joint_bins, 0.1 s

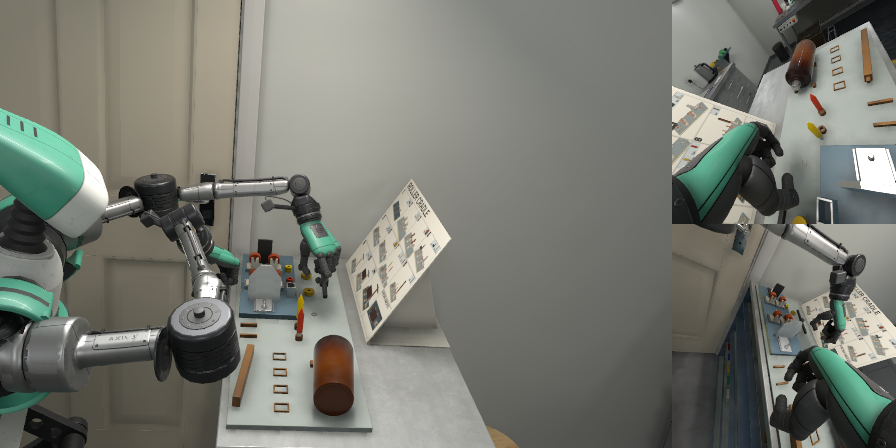R joints 111 18 -80 114 72 -76 55, 410 124 984, 1 0 -100, 71 70 1, 11, tips 18 28 106, 17 66 108, 6 43 74, -9 40 66, -21 39 59. L joints 108 42 -86 55 118 -76 -55, 660 249 948, 0 1 -100, -40 92 1, 15, tips 17 -25 107, 17 -67 108, 7 -44 74, -10 -41 66, -21 -39 60. Torso joints 168. Base. Camera 260 -1162 1648, 28 89 -35, 96 -26 10

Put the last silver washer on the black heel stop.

128 128 128 128 129 127 128 30 128 128 128 128 128 128 128 128 128 128 128 128 128 128 128 122 127 129 129 127 133 124 23 128 123 127 129 131 127 128 128 126 128 128 125 128 128 126 128 128 128 128
